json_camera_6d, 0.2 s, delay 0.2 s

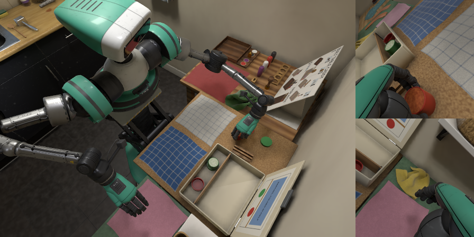R -159 274 700, 6 54 84, 77 51 -39, 96, tips 15 -12 123, 21 106 124, 4 106 125, -13 107 122, -28 104 102. L 313 76 990, 6 54 84, 76 -57 31, 44, tips 15 -15 125, 23 -74 126, 6 -74 126, -10 -41 66, -21 -39 59. Base. Camera 926, -7 -54 -84
{"right": {"position": [-0.159, 0.274, 0.700], "rotation": [0.639, -0.667, 0.384, 0.767, 0.511, -0.387], "gripper": 0.096, "thumb": [0.015, -0.012, 0.123], "index": [0.021, 0.106, 0.124], "middle": [0.004, 0.106, 0.125], "ring": [-0.013, 0.107, 0.122], "little": [-0.028, 0.104, 0.102]}, "left": {"position": [0.313, 0.076, 0.990], "rotation": [-0.647, -0.618, 0.446, 0.759, -0.572, 0.310], "gripper": 0.044, "thumb": [0.015, -0.015, 0.125], "index": [0.023, -0.074, 0.126], "middle": [0.006, -0.074, 0.126], "ring": [-0.010, -0.041, 0.066], "little": [-0.021, -0.039, 0.059]}, "base": [0.000, 0.000, 0.000]}

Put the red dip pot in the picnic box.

{"right": {"position": [-0.159, 0.274, 0.700], "rotation": [0.639, -0.667, 0.384, 0.767, 0.512, -0.387], "gripper": 0.096, "thumb": [0.015, -0.012, 0.123], "index": [0.021, 0.106, 0.124], "middle": [0.004, 0.106, 0.125], "ring": [-0.013, 0.107, 0.122], "little": [-0.028, 0.104, 0.102]}, "left": {"position": [0.312, 0.066, 0.976], "rotation": [-0.648, -0.617, 0.446, 0.759, -0.572, 0.310], "gripper": 0.026, "thumb": [0.016, -0.037, 0.120], "index": [0.023, -0.062, 0.123], "middle": [0.006, -0.062, 0.122], "ring": [-0.010, -0.041, 0.063], "little": [-0.020, -0.039, 0.056]}, "base": [0.000, 0.000, 0.000]}
